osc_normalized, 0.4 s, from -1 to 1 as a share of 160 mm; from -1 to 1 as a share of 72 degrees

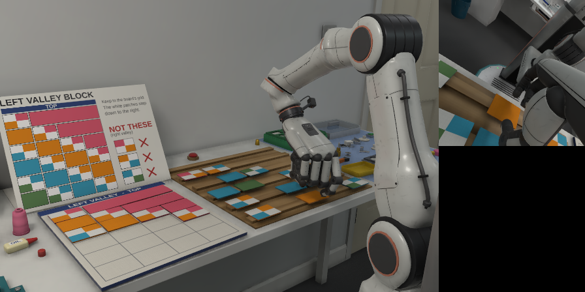R 426 -186 35, 2 0 -100, -100 7 -2, 33, tips 22 29 161, 22 104 162, 9 62 105, -14 57 94, -30 56 85. Base. Camera -243 666 479, 75 -60 -30, -62 -78 2

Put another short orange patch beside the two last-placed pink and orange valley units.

[0.000, 0.008, -0.072, 0.000, 0.000, 0.000, 0.51, 0.000, 0.000, 0.000, 0.000, 0.000, 0.000, 0.000, 0.000, 0.000, 0.000, 0.000, 0.000, 0.000, 0.000, 0.000, 0.000, 0.000, 0.000]
